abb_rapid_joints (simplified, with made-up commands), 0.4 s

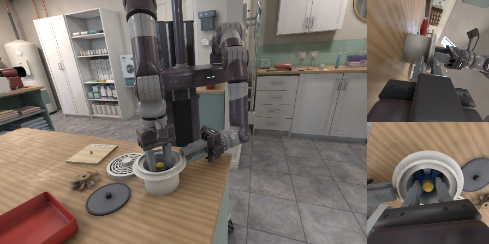R joints 11 42 34 77 0 27 157, 483 -267 66, 1 0 -100, 21 -98 0, 39. L joints -22 80 32 52 -59 -80 104, 471 -184 71, 17 -98 -3, 1 -3 100, 21. Torso joints 769. Base. Camera 940 -335 374, -89 29 -36, 33 94 -7
T_ROB_R: MoveAbsJ [10.5,42.3,33.6,76.5,0.4,26.9,157.3], v10, fine, tool0;
T_ROB_R: g_MoveTo 39.5;
T_ROB_L: MoveAbsJ [-22.3,79.8,31.7,52.0,-59.4,-79.6,104.5], v10, fine, tool0;
T_ROB_L: g_MoveTo 20.8;
Set_torso [768.9];
Set_base [0.0,0.0,0.0];

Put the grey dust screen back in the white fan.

T_ROB_R: MoveAbsJ [10.6,37.7,32.7,79.1,0.3,29.9,157.3], v80, fine, tool0;
T_ROB_L: MoveAbsJ [-18.6,76.0,35.3,56.4,-62.3,-82.6,101.2], v80, fine, tool0;
